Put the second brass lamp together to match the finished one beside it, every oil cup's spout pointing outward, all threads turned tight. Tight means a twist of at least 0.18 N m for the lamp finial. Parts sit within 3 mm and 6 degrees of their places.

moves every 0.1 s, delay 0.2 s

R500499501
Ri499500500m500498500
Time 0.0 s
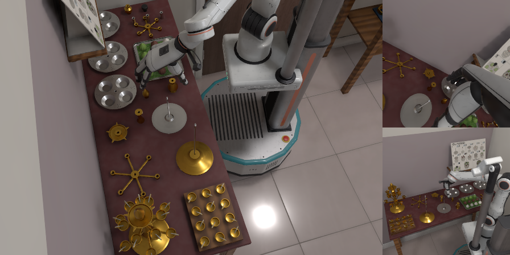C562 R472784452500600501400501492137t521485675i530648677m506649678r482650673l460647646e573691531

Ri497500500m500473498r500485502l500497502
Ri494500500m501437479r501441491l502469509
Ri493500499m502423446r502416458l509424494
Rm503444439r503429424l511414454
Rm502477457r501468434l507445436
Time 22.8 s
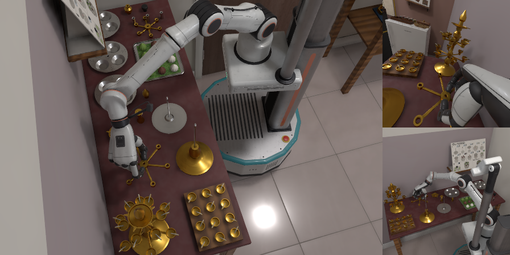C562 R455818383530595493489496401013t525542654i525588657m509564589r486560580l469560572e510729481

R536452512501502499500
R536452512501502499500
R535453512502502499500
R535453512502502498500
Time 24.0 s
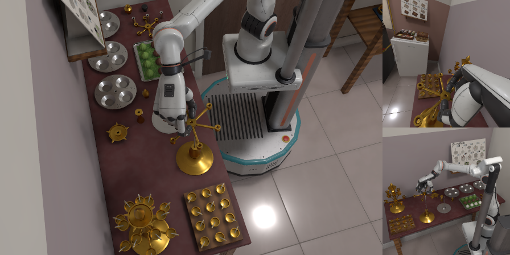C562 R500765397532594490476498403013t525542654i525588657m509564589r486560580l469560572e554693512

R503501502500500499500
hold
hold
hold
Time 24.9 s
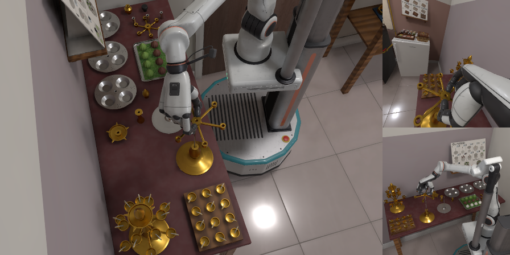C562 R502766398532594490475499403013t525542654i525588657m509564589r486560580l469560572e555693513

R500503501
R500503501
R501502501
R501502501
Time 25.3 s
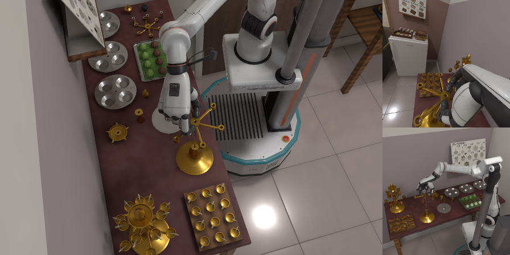C562 R501768398530595490473498404013t525542654i525588657m509564589r486560580l469560572e555693513

R501503501
R500503502
R500502502
hold
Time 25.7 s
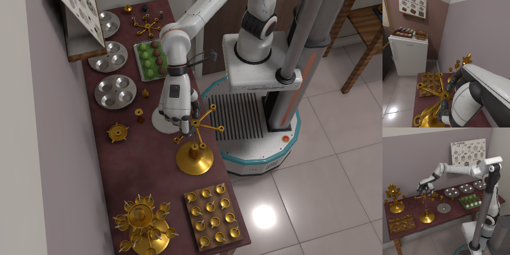C562 R501770398530595490473498404013t525542654i525588657m509564589r486560580l469560572e555693513

hold
hold
R501508501500501501500
R501519501
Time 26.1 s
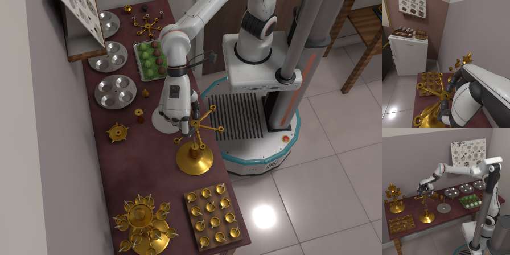C562 R501771399530595490473498404013t525542654i525588657m509564589r486560580l469560572e555693513

R501529501
R500535501
R500541501
R500545501
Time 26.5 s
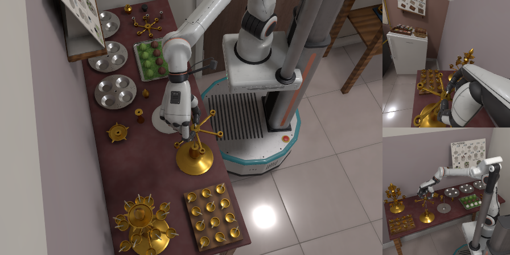C562 R501781398529595490472498404013t525542654i525588657m509564589r486560580l469560572e554693512

R500545501
R500540501
R500533501
R501527502
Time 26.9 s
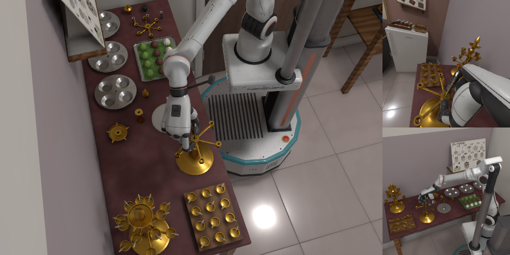C562 R501801398530595490473499404013t525542654i525588657m509564589r486560580l469560572e550695507

R501519501
R500512501
R500505501
hold
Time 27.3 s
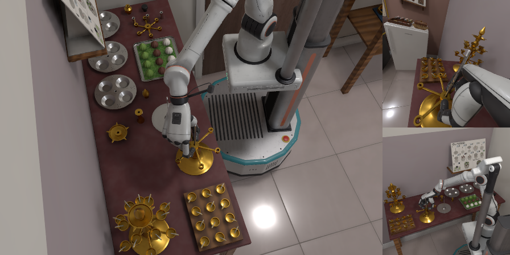C562 R501812398530595490472499404013t525542654i525588657m509564589r486560580l469560572e546697503

hold
Rt500507498i501492497
Rt500499500i500499500
Ri500501500
Rt500498500i500502500
Rt500498500i500502500
Rt500497500i500503499
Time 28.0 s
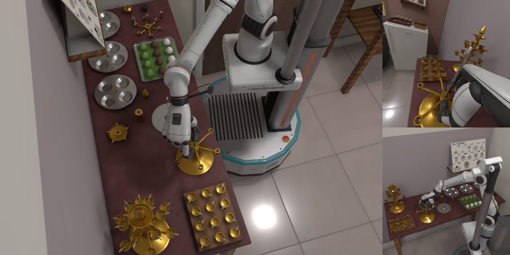C562 R501813398529595490472498404015t524540654i525589657m509564589r486560580l469560572e545697502

Rt499493500i499508499m500499506r500499502l501497503
Rt499495500m500498510r500497509l500498504
Rt500499500m500498511l501497508
Rm500500508r500499505l500499505
Rm500500506r500500503
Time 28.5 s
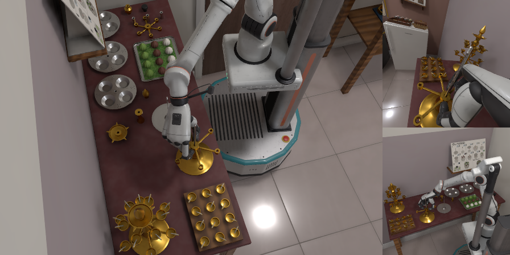C562 R501813399529595490472498404024t524534654i524596656m509562595r486559583l469557575e545697502

Rr500500503l501500502
R501497501l501500502
R501494501m500500501r500500503l501500502
R498489502r500500503l500500503
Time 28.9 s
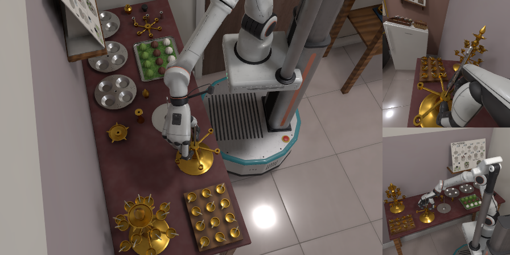C562 R501813399529595490472498404023t524536654i524598656m509562604r486557590l469556580e545697502

R493483503
R483482507
R471486512500501499500l501499501
R460493519500504499500t499498501i499501500
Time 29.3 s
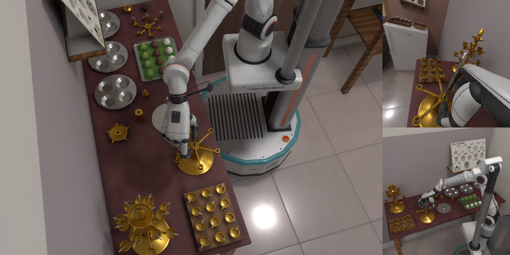C562 R499808399529595490472498404023t524536654i524598656m509562605r486557594l469556584e546697504

R454501525500507499500
R451509531500509500500
R451514533499511501500t500499500i500501500
R454516535500512502500
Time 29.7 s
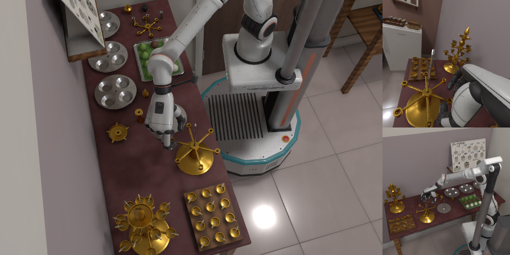C562 R483806406530595488467498406025t524535655i524599656m509562605r486557594l470555585e541698505

R457515538500513502500
R461514540500514502500
R464512542501514502500
R469509540501513502500
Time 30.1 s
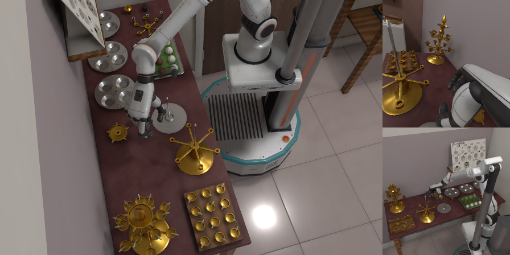C562 R460813422526595481448497414026t524534655i523600656m509562605r486557594l470555585e533700508

R476508536501511502500
R484509529501509502500
R490510520501506502500
R495509511501503501500
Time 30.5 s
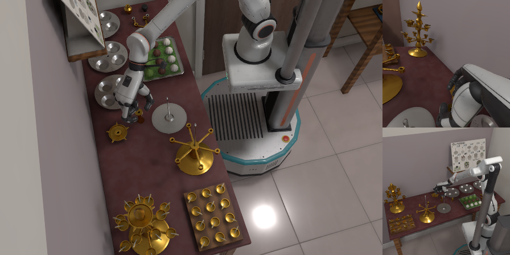C562 R447818438521595477434496425026t524534655i523600656m509562605r486557594l470555585e531700512

hold
R501500501501501501500
hold
hold
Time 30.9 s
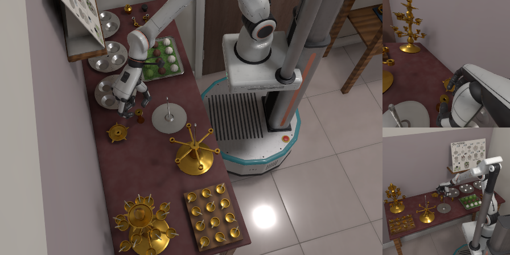C562 R444821442519595477431496428026t524534655i523600656m509562605r486557594l470555585e530701513

R501503500
R501508500500499500500
R501513500
R501515501
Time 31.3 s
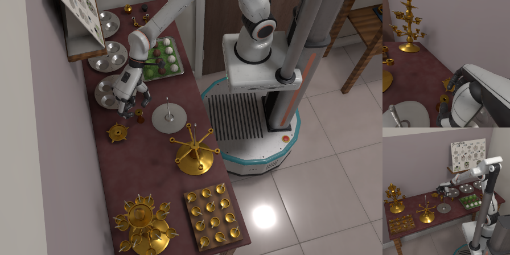C562 R444822442518596478430496428026t524534655i523600656m509562605r486557594l470555585e529701512

R501515501
R501514501
R500510501
R501506501
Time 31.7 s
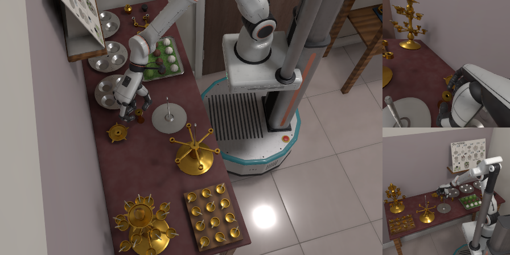C562 R444828442519596478431497428026t524534655i523600656m509562605r486557594l470555585e526703511

R501503501
hold
hold
Rt500504500i500497500
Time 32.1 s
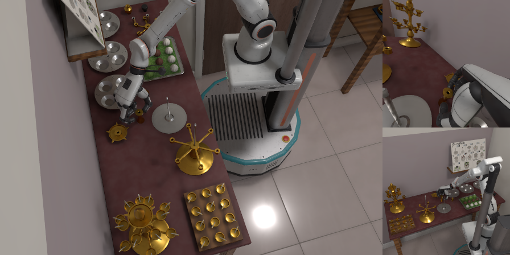C562 R444832442519596478431497428026t524534655i523600656m509562605r486557594l470555585e524704510

Rt501506500i501495500
Ri501495500
Ri501495500
Rt500502500i500495500
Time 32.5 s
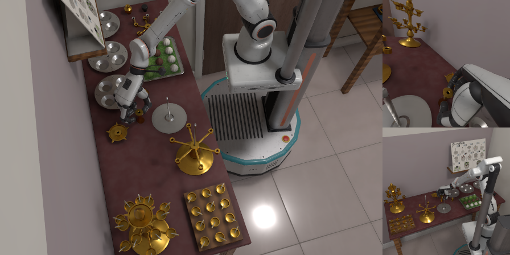C562 R444832442518596478431497428019t524539655i524595656m509562605r486557594l470555585e524704510

Ri500495500
Rt500502500i500495500
Rt500503500i501495500
Rt500503500i501495500
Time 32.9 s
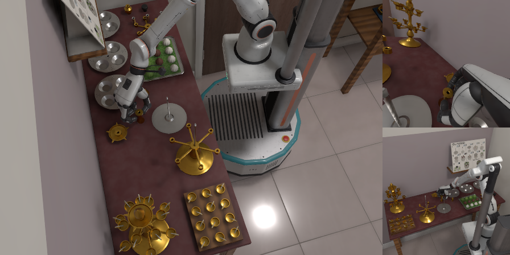C562 R444832442518596478431497428014t524541655i525590657m509562605r486557594l470555585e524704510

Rt500504500i501495500
Ri500495500
Rt500504500i500495500
Rt500504500i500495500
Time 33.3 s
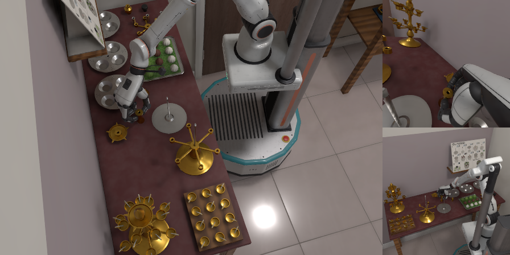C562 R444832442518596478431497428007t524545655i526584657m509562605r486557594l470555585e524704510

Rt500499500i501495500
Rt500501499i500498499r500500499
Rt501505497i501495496m500500497r500500496l500501497
Rt501510496i501493495m500500495l501501496
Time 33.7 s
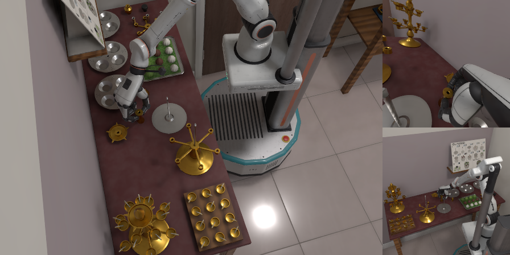C562 R444831442518596478431497428005t524545655i526580658m509562605r486557594l470555585e524704510

Rr500500496
Rt501510496i502492496m500500495r500500496l501501496
Rm500500496r500500496
Rm500500496r500501496l501501497
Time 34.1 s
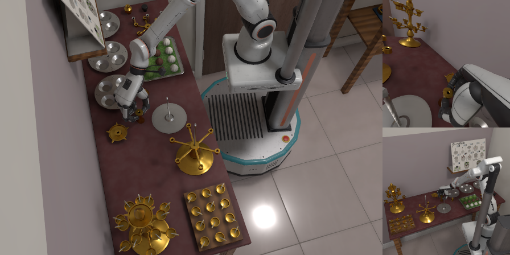C562 R444832442518596478431497428003t524547654i526580656m509562600r486557589l470556580e524704510

Rm500500496r500501496l500501497
Rm500500496r500501496l500501497
R501498501m500500496r500501496l500501497
R501496501m500501496r500501496l500501497
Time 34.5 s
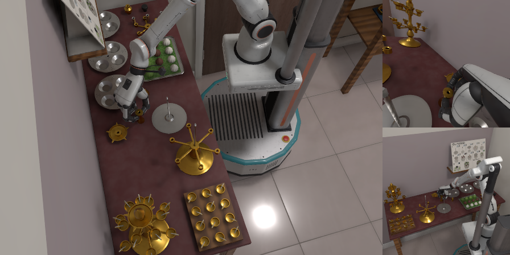C562 R444832442518596478431497428002t524548654i527580656m509562594r486558584l470558576e524704510

R501494501
R501491501t502509497m500502498r499502498l500501498
R501487501
R503481499500501500500
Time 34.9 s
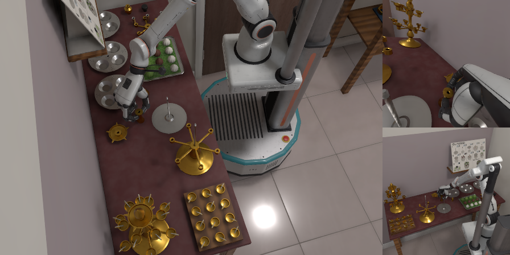C562 R444830442518596478431496428003t524548654i527580656m509563590r486559580l469559573e525703511

R505476497500502500500
R511470491500503500500
R517465485500505501500
R523460479500507501500
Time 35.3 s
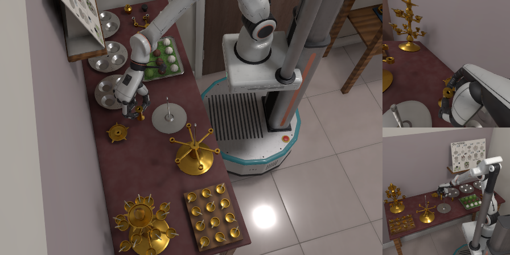C562 R446822441518596477429496429004t524548654i527580656m509564590r486560580l469560572e530701512

R528457475500508500500
R530456474501508500500
R531458476501507500500
R532458476500506499500
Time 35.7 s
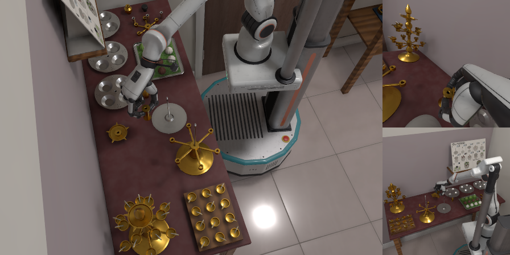C562 R456805431514596475422496438003t525548654i527580656m509564590r486560580l469560572e545695514

R533459476500505498500
R534460476500506498500
R534462477500507498500
R535461477500507499500
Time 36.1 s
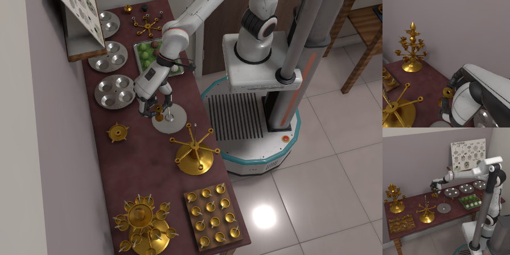C562 R470788420512596474416496446003t525548654i527580656m509564590r486560580l469560572e560692520

R538460475500508499500
R538460476500509499500
R536461477500509499500
R532463480500509499500
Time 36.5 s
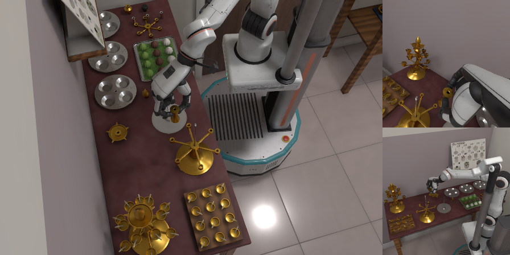C562 R486771409509596473410496456003t525548654i527580656m509564590r486560580l469560572e568691526

R526467483500508499500
R521477487500506499500
R515492491500504499500
R508500494500503499500
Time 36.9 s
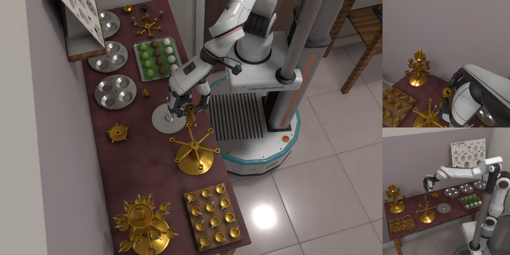C562 R499755400505596471405496470003t525548654i527580656m509564590r486560580l469560572e568691528

R503500498
hold
hold
hold
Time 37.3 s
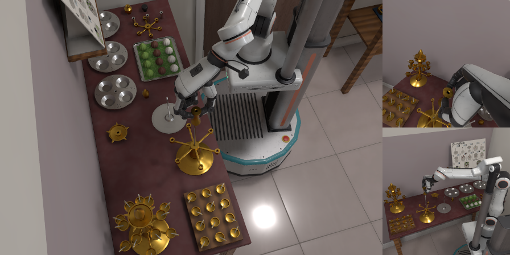C562 R501755398504596471404496473003t525548654i527580656m509564590r486560580l469560572e568691527

hold
R500500501
R500501501
hold
R501499502
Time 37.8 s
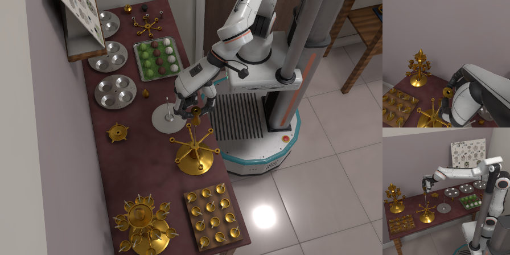C562 R501755398505596471404496472003t525548654i527580656m509564590r486560580l469560572e568691527

hold
hold
R500499501
R499501501
R498503502
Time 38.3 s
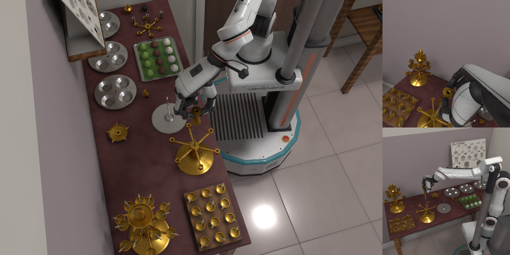C562 R501756399505596471404496472003t525548654i527580656m509564590r486560580l469560572e568691527

R499504502
R500504501t503509496i501492496m500500499r500501499
R500504501
R500504501
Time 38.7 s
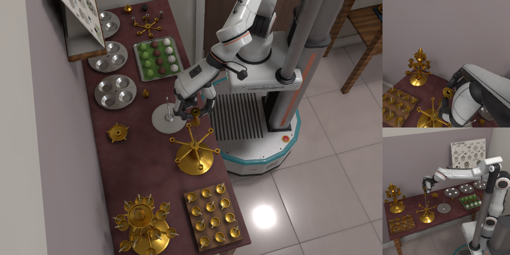C562 R501758399505596471404497472003t525548654i527580656m509564590r486560580l469560572e568691527

R500504502
R500504502
R500503501
R500503501
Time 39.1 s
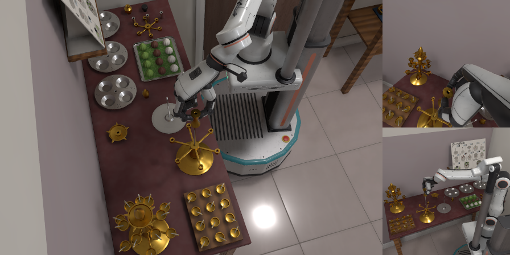C562 R501760399505596471404497472004t526548654i526580656m509564589r486561579l469560572e568691527

R500504501
R500504501
hold
hold
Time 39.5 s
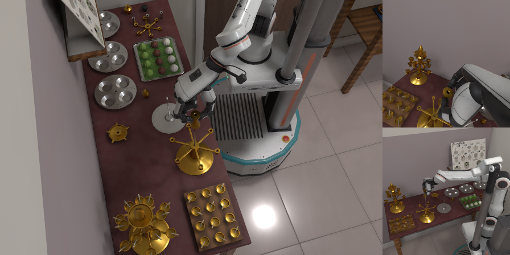C562 R501762399505596471404496472004t526548654i526580656m509564589r486561579l469560572e568691526

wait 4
R500498501
hold
hold
hold
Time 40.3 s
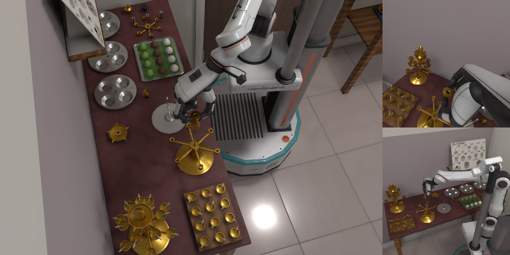C562 R501762399505596471404496472004t526548654i526580656m509564589r486561579l469560572e568691526

R500508503
R500518503
R500527502
R500532501
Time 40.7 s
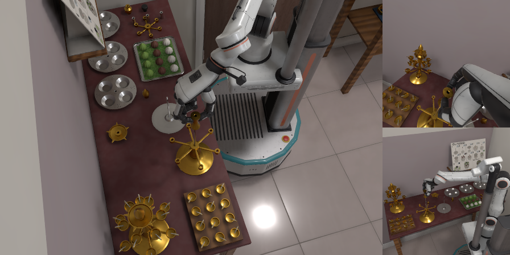C562 R501766399505596471404497472004t526548654i526580656m509564589r486561579l469560572e568691526

R500539501
R500541501
R500541502
R500537501
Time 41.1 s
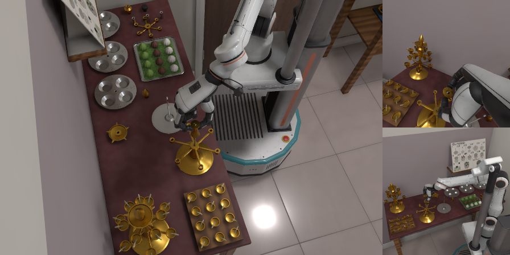C562 R501781399505596472404497472004t526548654i526580656m509564589r486561579l469560572e567691524

R500530501
R500524501
R500517502
R500511501
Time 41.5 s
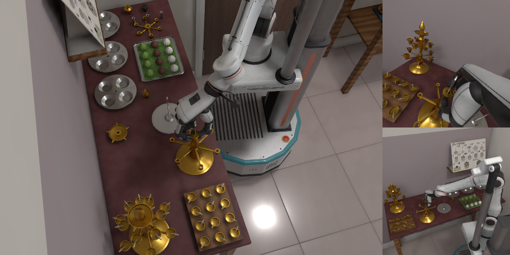C562 R501796399505596471404497472004t526548654i526580656m509564589r486561579l469560572e564691518

R500505501
hold
hold
R500499501t501507497i501494497
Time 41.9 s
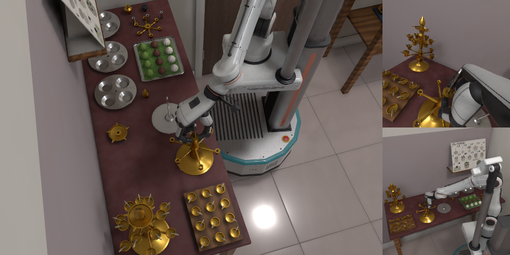C562 R501801399505596471404497472004t526548654i526580656m509564589r486561579l469560572e563692515

Rt500502499i500498499
Rt500499500i500501500
Rt500499500i500501500
Rt500498500i500502500
Rt501498500i500502500
Rt500494500i499507500m500499503r500499502l500499502
Rt499490500i498513500m500499508
Rt498489500i498515500m500497511r500497509l501497507
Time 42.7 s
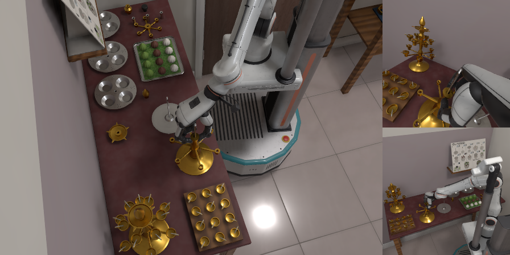C562 R501801399505596471404497472010t526544655i526584657m509564589r486560580l469559572e563692515

Rt498493500m500498510r500498506l501498504
Ri499505500m500500508l501498508
Rt499500500r500498505l501499506
Rm500501503l501499506
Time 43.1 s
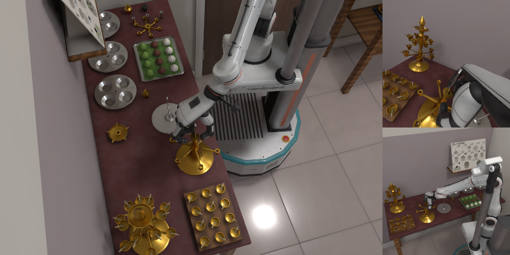C562 R501801399505596471404497472026t524533655i524599657m509561602r486558587l469556579e563692515

Rr500499504
R500499502r500501502
R499498505r500501502
R498497508
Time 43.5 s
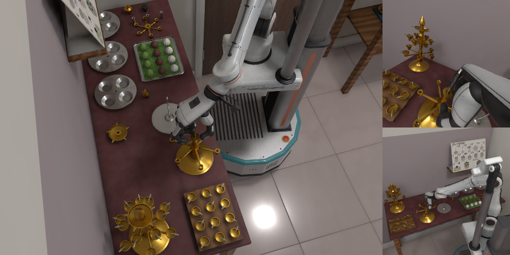C562 R501801399505596471404497472026t523534654i524600657m509562605r486556592l470555584e563692515

R496496515
R494494523
R490491532500500501500
R486490538501499501500t500499500i500501500
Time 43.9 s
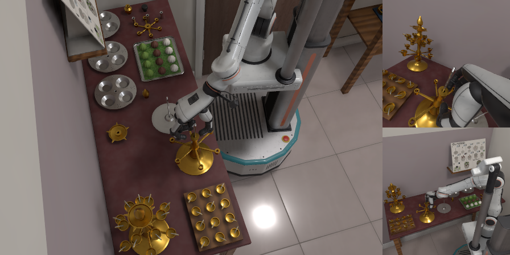C562 R499800404505596471404497472026t523534655i524600657m509562605r486557593l470555585e564691518

R481489547502499501500
R479488553503500501500
R478490557503500501500
R478494558504500501500
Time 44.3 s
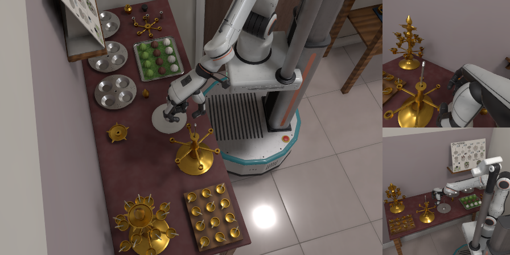C562 R491795425503596473404495471027t523533654i523600657m509562605r486557593l470555585e572691533

R478499558504500501500
R479501558505500501500
R480504559505500501500
R481507560505500501500
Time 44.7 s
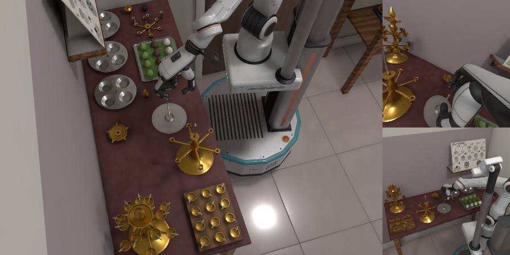C562 R482794446502597476405495471028t523533655i523600657m509562605r486557593l470555585e581693539

R482509560505500501500
R482510560505500501500
R482512559505500501500
R482514559505500500500
